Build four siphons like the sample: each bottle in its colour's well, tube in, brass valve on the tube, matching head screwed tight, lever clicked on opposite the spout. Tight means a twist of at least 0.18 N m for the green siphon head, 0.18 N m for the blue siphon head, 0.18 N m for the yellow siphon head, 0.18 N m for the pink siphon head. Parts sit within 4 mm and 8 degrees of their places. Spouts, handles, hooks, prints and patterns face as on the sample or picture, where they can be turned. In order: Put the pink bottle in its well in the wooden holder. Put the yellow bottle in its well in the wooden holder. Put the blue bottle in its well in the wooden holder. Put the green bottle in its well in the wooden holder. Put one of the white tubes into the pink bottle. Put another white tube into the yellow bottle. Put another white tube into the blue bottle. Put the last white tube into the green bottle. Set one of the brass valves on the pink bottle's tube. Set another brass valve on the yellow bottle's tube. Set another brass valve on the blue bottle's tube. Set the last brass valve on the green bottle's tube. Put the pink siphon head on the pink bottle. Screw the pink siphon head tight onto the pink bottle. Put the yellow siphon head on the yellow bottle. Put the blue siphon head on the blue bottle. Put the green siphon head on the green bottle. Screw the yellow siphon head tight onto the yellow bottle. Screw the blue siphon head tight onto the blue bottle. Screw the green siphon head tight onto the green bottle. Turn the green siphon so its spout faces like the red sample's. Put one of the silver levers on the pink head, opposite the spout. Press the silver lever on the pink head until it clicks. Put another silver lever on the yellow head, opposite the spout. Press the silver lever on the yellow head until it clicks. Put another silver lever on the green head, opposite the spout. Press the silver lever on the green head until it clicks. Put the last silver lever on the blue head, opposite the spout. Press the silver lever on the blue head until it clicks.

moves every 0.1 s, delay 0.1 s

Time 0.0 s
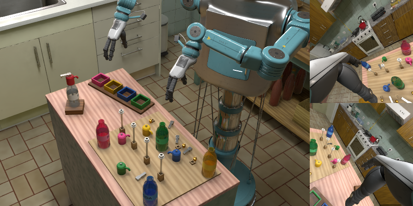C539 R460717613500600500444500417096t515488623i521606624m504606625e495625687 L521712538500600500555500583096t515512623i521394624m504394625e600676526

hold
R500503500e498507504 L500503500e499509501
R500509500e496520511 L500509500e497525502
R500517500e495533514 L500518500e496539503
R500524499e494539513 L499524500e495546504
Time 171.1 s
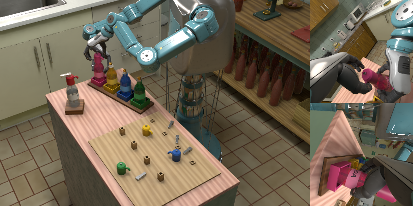C539 R430778666481557420597501477048t515510624i521573626m504572625e470739749 L427754660500600500597500524051t516486624i524420625m507420625e494727610

L464500501
L470501518t498498500
L481500530
L497500534t500497499
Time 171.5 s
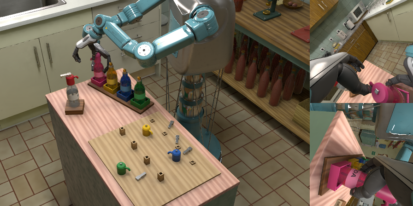C539 R429777667481557420597500477048t516510624i521573626m504572624e470739749 L415755658501600500597499524055t515490625i524420625m507420625e490722616

L510500531t502498499
L517501520
L516501510t502500500
L510501503
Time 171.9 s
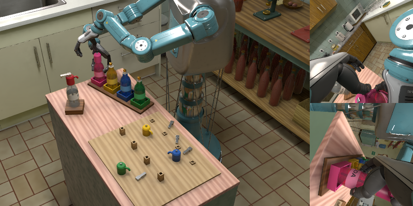C539 R430777667481557420597500477048t516510624i521573626m504572624e470739749 L416755672500600500597500524050t514485624i524420625m507420625e488722624

L504499500t501502500
L503489499t501502500
L504479497t500499500i500502500m500503500
L509480494t500496500i499502500m500502500e499491490
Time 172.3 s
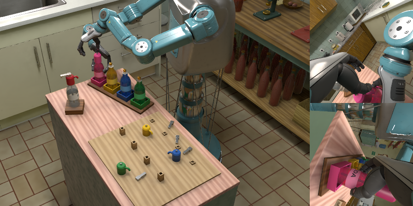C539 R429778667481557420597501477048t515510624i521573626m504572624e470739749 L419753672500600500597500524050t516485624i524420625m507420625e488723623

L515488491t500488499i499506499m499505499
L518500488t500497500i500502500m500501500
L517510489500501499500t500492499i500505499m500505499
L511518493t500500501i500503501m500503501
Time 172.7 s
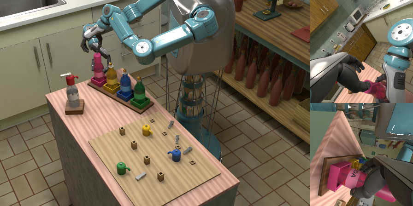C539 R429778667481557420597500477048t515510624i521573626m504572624e470739749 L423747669499600500597501524040t516479624i523424625m506424625e490722617

L505521497t500498501i500504501m500504501
L502513499t499504501i500504501m500504501
L501509499i500506500m500505500
Li500507500m500506500
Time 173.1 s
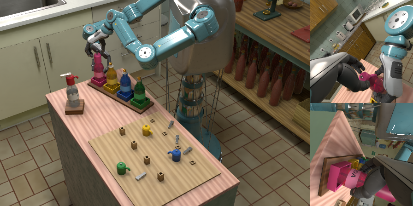C539 R430778667481557420597501477048t515510624i521573626m505572624e470739749 L428753667500600501597500523033t515476624i524429626m506428626e492725614

Li500507500m500505500
Li500507500m500500499
Lt500498500i500503499m500502499
L500503499499502500500t501486497i499505498m500506498
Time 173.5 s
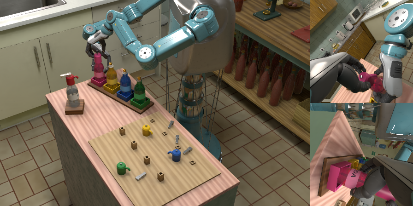C539 R430778667481557420597501477048t515510624i521573626m505572625e470739749 L427754667500600500597500523031t515481625i524436626m506432625e492726614

L500503500499513500500t502476494i498509496m499511497
L500502500500526500500t502473492i498512496m499513496
L501502500500532500500
L501502500500533500500i498513496
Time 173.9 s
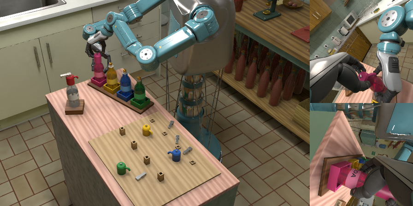C539 R429778667481557420597500477048t515510624i521573626m505572625e470739749 L427754667500600500600500504028t516478624i524437625m506433625e494726611

L500502500500532500500e506494483
L500502500500529500500
L500502499500526499500
L500502500501523499500t497475492
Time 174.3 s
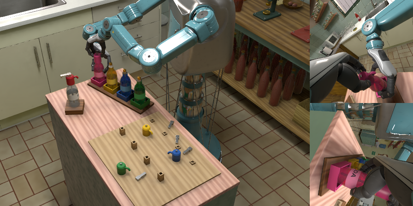C539 R429778667481557420597501477048t515510624i521573626m504572625e470739749 L428754667499600499593500464027t519477624i523436625m506434625e496724604

L500502500501518500500
L501502500500514500500t494475493
L500501500500509500500
hold
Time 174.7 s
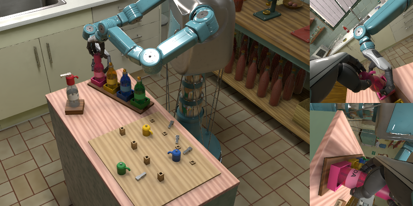C539 R429778667480557420597501476048t516510624i521573626m504572625e470739749 L428755667500600500578501437027t520477624i523436626m505434625e497723602

L500502500
Lt493475492
L500502500499499499500t495481495i499510497m501508497
L500502500499493499500t498494499i500504499m500503499
